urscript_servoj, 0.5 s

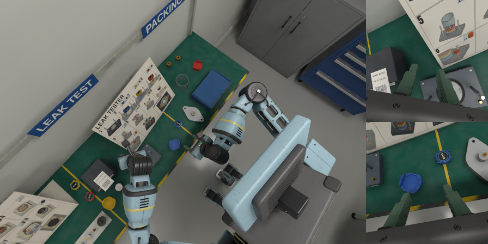R joints 131 17 -94 121 -121 92 103, 488 -15 102, 60 2 -80, 3 -100 0, 60. L joints 126 37 -82 88 -116 85 17, 680 232 150, 52 10 -85, -45 -81 -37, 36. Torso joints 318. Base. Camera 479 143 1003, 11 -23 -97, -78 -63 6
servoj([2.2908, 0.3051, -1.6491, 2.1139, -2.1061, 1.6078, 1.7946]) # right
rq_move(116) # right
servoj([2.2061, 0.6499, -1.4332, 1.5431, -2.0169, 1.4780, 0.2933]) # left
rq_move(171) # left
set_torso([0.318])
set_base([0.000, 0.000, 0.0000])

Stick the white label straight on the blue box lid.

servoj([2.2603, 0.8811, -1.4450, 1.7689, -2.1099, 1.4086, -0.0092]) # left
